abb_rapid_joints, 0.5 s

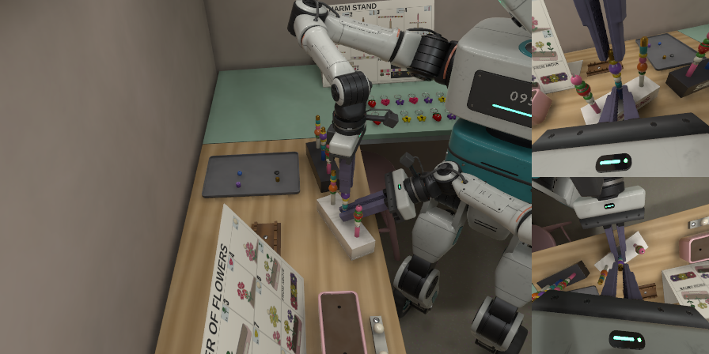R joints 127 61 -120 124 -74 83 130, 367 -262 162, 0 0 -100, 96 29 0, 12. L joints 71 -4 -108 105 4 -57 -96, 366 -261 65, 50 -73 -48, -83 -56 0, 11. Torso joints 334. Base. Camera 1020 138 864, -53 -54 -66, -66 75 -9
T_ROB_R: MoveAbsJ [127.3,60.6,-120.5,123.6,-73.8,83.0,130.3], vmax, fine, tool0;
T_ROB_R: g_MoveTo 12.1;
T_ROB_L: MoveAbsJ [71.1,-3.8,-108.5,104.7,4.1,-56.9,-95.6], vmax, fine, tool0;
T_ROB_L: g_MoveTo 11.3;
Set_torso [334.3];
Set_base [0.0,0.0,0.0];

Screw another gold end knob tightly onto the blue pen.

T_ROB_R: MoveAbsJ [127.8,60.4,-121.3,123.8,-73.9,82.5,163.4], vmax, fine, tool0;
T_ROB_R: g_MoveTo 6.6;
T_ROB_L: MoveAbsJ [71.1,-3.8,-108.5,104.7,4.0,-56.9,-95.6], vmax, fine, tool0;
T_ROB_L: g_MoveTo 8.8;
Set_base [0.3,0.0,0.0];
